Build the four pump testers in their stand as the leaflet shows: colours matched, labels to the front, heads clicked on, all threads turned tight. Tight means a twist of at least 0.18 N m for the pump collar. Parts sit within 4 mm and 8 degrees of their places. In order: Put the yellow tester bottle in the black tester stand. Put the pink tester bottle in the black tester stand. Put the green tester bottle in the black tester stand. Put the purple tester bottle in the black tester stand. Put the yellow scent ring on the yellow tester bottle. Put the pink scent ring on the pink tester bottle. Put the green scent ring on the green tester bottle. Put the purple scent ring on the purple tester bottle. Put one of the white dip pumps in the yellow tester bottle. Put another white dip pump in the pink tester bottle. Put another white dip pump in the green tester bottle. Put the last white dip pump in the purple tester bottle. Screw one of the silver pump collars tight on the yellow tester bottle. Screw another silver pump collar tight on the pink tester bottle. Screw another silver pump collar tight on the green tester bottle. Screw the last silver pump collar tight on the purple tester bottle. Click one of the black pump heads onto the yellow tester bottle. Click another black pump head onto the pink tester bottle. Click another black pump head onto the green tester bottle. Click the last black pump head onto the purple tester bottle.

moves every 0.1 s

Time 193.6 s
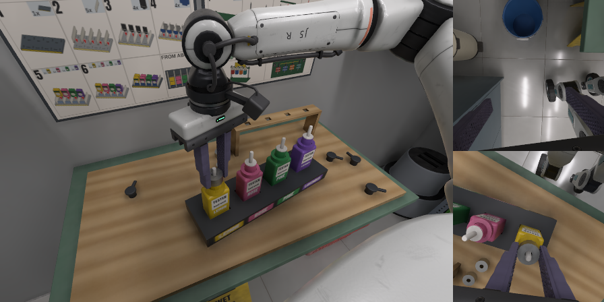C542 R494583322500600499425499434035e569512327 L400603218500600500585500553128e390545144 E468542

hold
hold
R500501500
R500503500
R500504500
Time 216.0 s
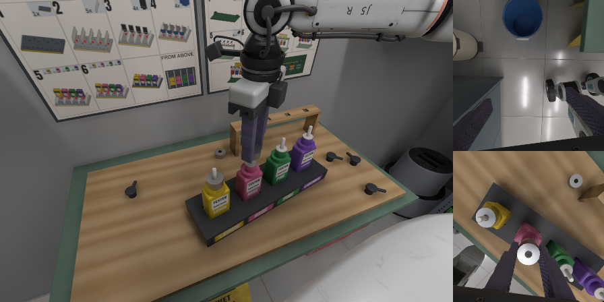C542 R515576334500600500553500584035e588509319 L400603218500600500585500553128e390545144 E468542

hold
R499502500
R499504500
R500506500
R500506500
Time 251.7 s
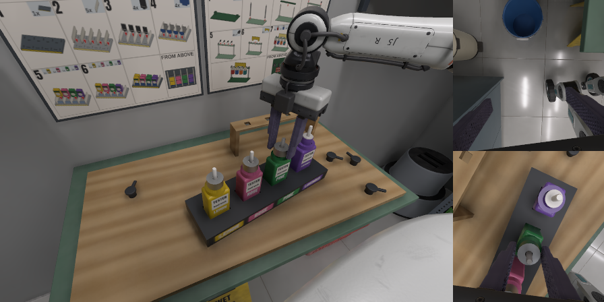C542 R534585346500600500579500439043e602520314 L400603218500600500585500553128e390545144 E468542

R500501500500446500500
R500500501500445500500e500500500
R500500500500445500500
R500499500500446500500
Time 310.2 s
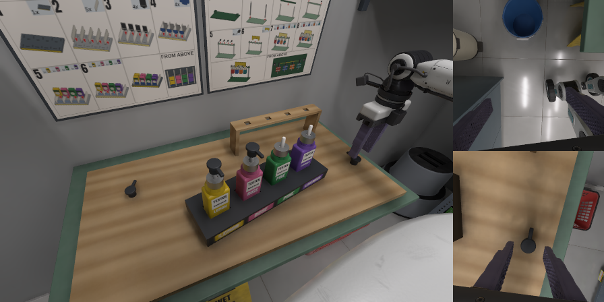C542 R605609369500600500591500543052e620536296 L400602218500600500585500553128e390545144 E468542

R500519500
R500518500
R500513500
R500509500
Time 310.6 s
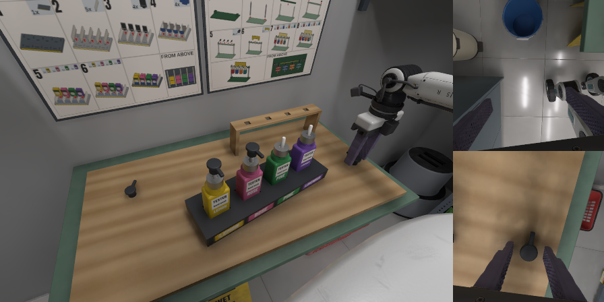C542 R604617369500600500590500543052e619537297 L400602218500600500585500553128e390545144 E468542

hold
R500502500
hold
R501500500500500500462
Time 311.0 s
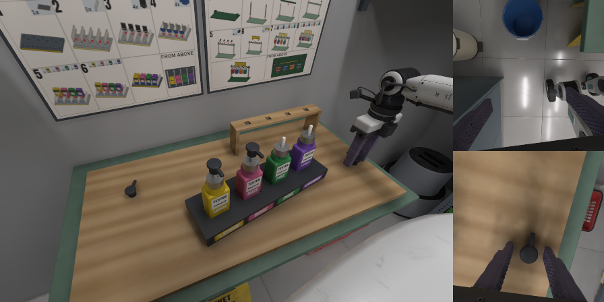C542 R604618369500600500590500543052e619537297 L400602218500600500585500553128e390545144 E468542

hold
hold
hold
hold
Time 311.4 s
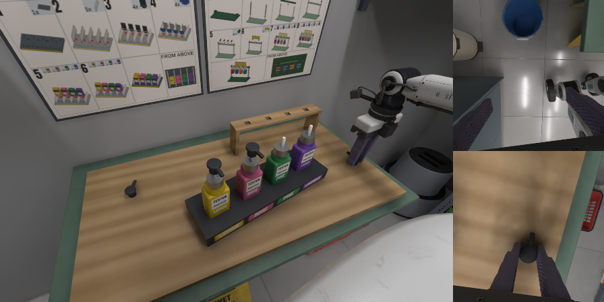C542 R605618369500600500591500543028e619537297 L400602218500600500585500553128e390545144 E468542

hold
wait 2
R499493500500498500500
R499486500500495500500
R500484499500490500500
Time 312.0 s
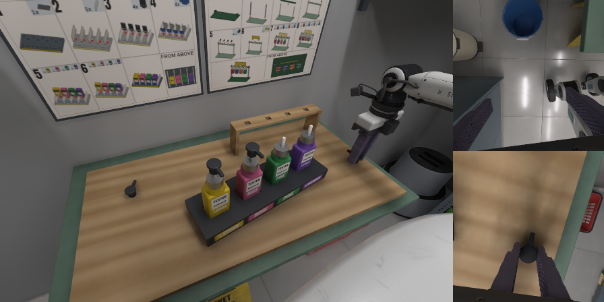C542 R604615369500600500589500546027e620537296 L400602218500600500585500553128e390545144 E468542

R499485500500485500500
R499485500500482500500
R498483500500482500500
R497480499500482500500
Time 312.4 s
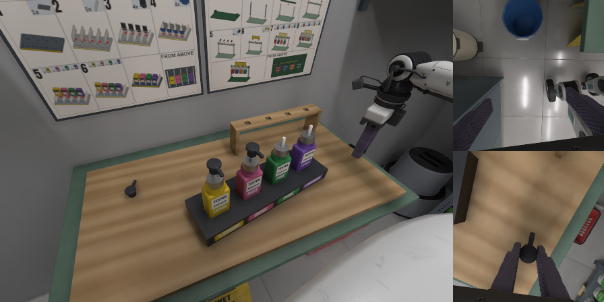C542 R604608369500600500575500567027e620536296 L400602218500600500585500553128e390545144 E468542

R497479498500481499500
R496478498499481500500
R494478498499481500500
R492479498500481500500
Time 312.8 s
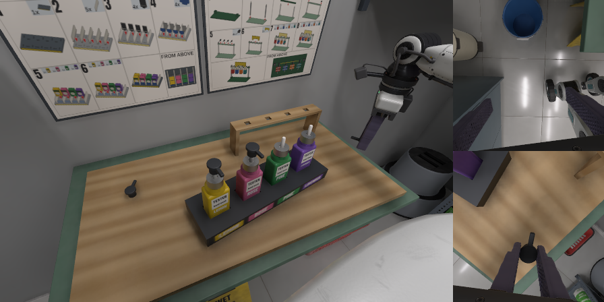C542 R602598368500600500552500585027e620536295 L400602218500600500585500553128e390545144 E468542

R491479497500482500500
R491480496499482500500
R489481496499481500500
R488481497500481500500
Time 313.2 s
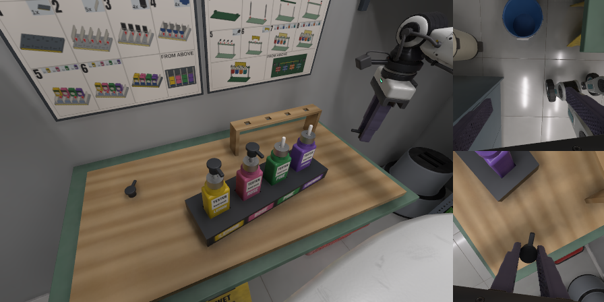C542 R598589367500600500525500597027e620535296 L400602218500600500585500553128e390545144 E468542

R487482496500481500500
R486483495500481500500
R485484495500482500500
R484485494499482500500
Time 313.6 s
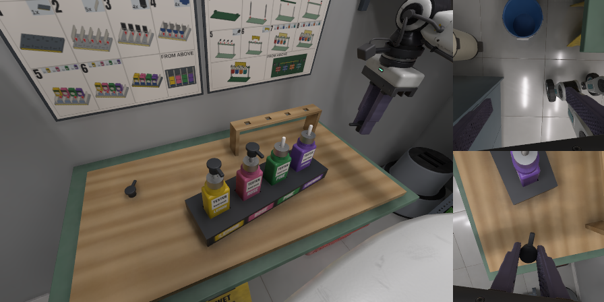C542 R592581365500600501497499600027e619535298 L400602218500600500585500553128e390545144 E468542

R483486494499481500500
R482487494500481500500
R481488494500482500500
R481489494499482500500
